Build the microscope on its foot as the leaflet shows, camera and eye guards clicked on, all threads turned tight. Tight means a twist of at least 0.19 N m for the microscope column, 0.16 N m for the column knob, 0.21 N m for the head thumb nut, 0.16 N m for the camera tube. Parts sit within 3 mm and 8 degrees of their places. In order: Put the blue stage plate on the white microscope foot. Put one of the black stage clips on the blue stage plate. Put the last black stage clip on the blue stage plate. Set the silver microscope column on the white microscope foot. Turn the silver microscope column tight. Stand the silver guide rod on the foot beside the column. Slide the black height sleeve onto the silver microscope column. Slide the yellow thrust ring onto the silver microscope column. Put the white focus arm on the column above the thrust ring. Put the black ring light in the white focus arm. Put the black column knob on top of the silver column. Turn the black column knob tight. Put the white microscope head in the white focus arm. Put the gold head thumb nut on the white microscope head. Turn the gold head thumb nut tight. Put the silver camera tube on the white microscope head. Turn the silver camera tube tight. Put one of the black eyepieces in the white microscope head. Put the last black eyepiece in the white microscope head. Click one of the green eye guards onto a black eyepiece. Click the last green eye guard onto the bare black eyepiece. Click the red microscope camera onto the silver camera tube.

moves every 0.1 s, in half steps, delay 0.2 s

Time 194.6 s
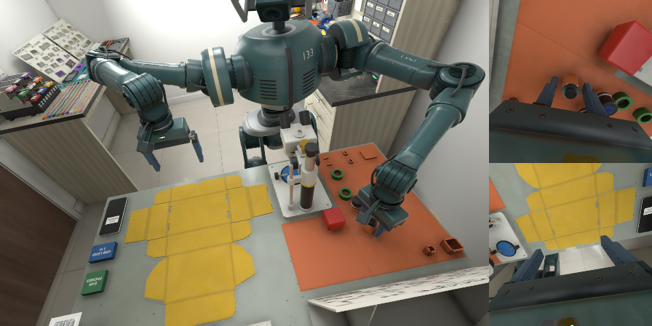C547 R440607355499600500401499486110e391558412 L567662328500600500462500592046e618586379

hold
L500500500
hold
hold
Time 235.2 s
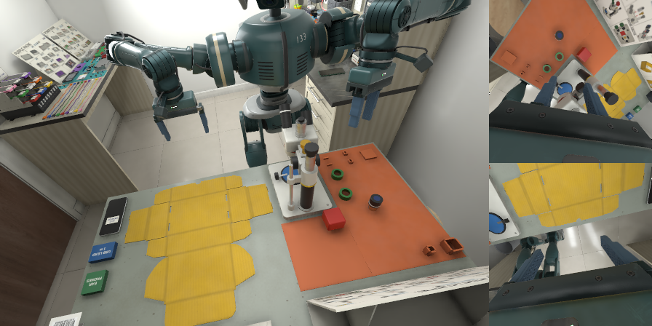C547 R440607386500600500401499485110e391558443 L561598360490598481428479434051e622553421

L535604466521460512500
L529610470521460512500
L527614470521458512500
L528612471521460512500
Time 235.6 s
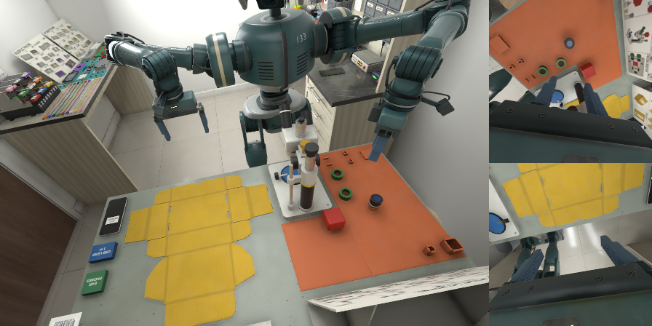C547 R440607386499600500401499485110e391558443 L569623351483598494458487410051e623563416

L528606471521462512500
L522586476515468510500
L515564484511478506500
L509542492505488504500
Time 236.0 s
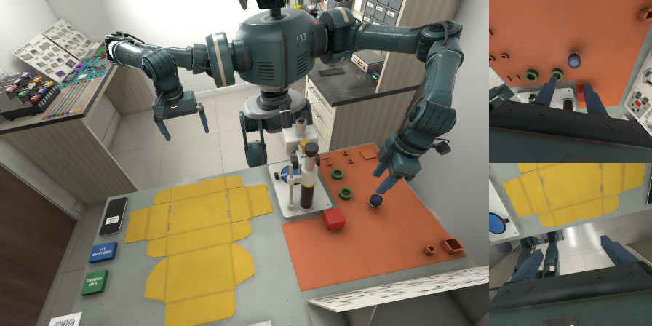C547 R440607386499600500401499485110e391558443 L574643346476597502482498402051e620577412

L503526497502496501500
L500512500
L500504500
hold
